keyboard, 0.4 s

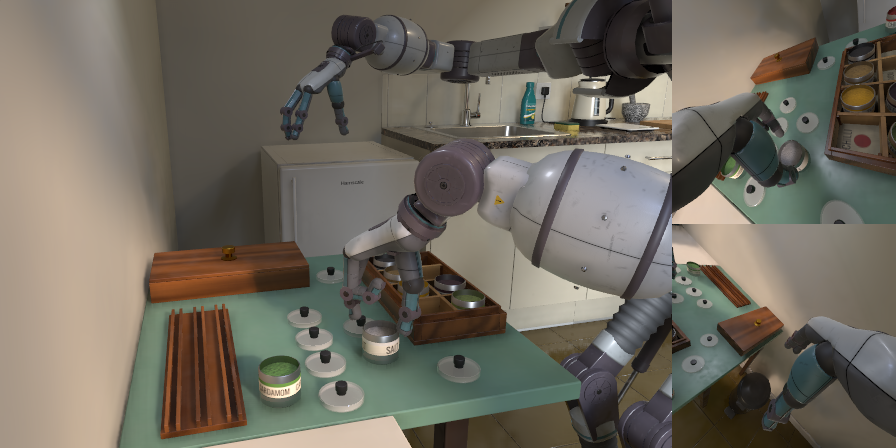R -41 143 1304, -1 100 0, -83 -1 -56, 119, tips 21 -14 152, 30 130 154, 6 130 155. L 60 348 731, -1 100 0, 82 1 -58, 40, tips 21 -16 153, 21 -99 155, 9 -55 93. Base. Camera 1196, 0 28 96, 100 1 0

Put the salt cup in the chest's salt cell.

L> f14 x10 thumb 0 -4 0 index 0 8 0
